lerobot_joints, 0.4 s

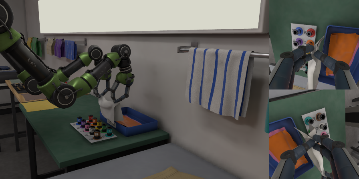R joints -6 31 94 -5 -109 -164, 585 -162 177, -39 9 -92, -90 19 40, 0, tips 0 -7 145, 12 5 147, -12 2 146. L joints -23 29 96 -11 -98 -161, 584 22 164, -21 0 -98, 98 0 -21, 0, tips 0 8 143, 12 -8 145, -12 -8 145. Torso joints 647. Base. Camera 23 -1210 487, 53 82 -21, 84 -54 0
{"right_j1.pos": -5.8, "right_j2.pos": 31.0, "right_j3.pos": 93.9, "right_j4.pos": -5.1, "right_j5.pos": -109.1, "right_j6.pos": -164.5, "right_grip.pos": 0, "right_thumb_x.pos": 0.0, "right_thumb_y.pos": -7.3, "right_thumb_z.pos": 145.0, "right_index_x.pos": 11.5, "right_index_y.pos": 5.3, "right_index_z.pos": 146.8, "right_middle_x.pos": -11.5, "right_middle_y.pos": 2.3, "right_middle_z.pos": 146.1, "left_j1.pos": -22.7, "left_j2.pos": 28.6, "left_j3.pos": 95.7, "left_j4.pos": -10.7, "left_j5.pos": -97.9, "left_j6.pos": -161.2, "left_grip.pos": 0, "left_thumb_x.pos": 0.0, "left_thumb_y.pos": 8.0, "left_thumb_z.pos": 143.1, "left_index_x.pos": 11.5, "left_index_y.pos": -8.4, "left_index_z.pos": 145.4, "left_middle_x.pos": -11.5, "left_middle_y.pos": -8.2, "left_middle_z.pos": 145.4, "t1.pos": 646.6, "forward.pos": 0.0, "left.pos": 0.0, "turn_left.pos": 0.0}

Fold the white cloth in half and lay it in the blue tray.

{"right_j1.pos": -6.1, "right_j2.pos": 28.8, "right_j3.pos": 94.9, "right_j4.pos": -5.5, "right_j5.pos": -108.4, "right_j6.pos": -164.2, "right_grip.pos": 0, "right_thumb_x.pos": 0.0, "right_thumb_y.pos": 5.9, "right_thumb_z.pos": 138.7, "right_index_x.pos": 11.5, "right_index_y.pos": -5.7, "right_index_z.pos": 141.5, "right_middle_x.pos": -11.5, "right_middle_y.pos": -7.1, "right_middle_z.pos": 141.3, "left_j1.pos": -22.6, "left_j2.pos": 27.2, "left_j3.pos": 95.8, "left_j4.pos": -10.3, "left_j5.pos": -97.4, "left_j6.pos": -161.0, "left_grip.pos": 0, "left_thumb_x.pos": 0.0, "left_thumb_y.pos": 1.2, "left_thumb_z.pos": 139.8, "left_index_x.pos": 11.5, "left_index_y.pos": -1.9, "left_index_z.pos": 142.9, "left_middle_x.pos": -11.5, "left_middle_y.pos": -1.7, "left_middle_z.pos": 143.0, "t1.pos": 646.6, "forward.pos": 0.0, "left.pos": 0.2, "turn_left.pos": 0.0}
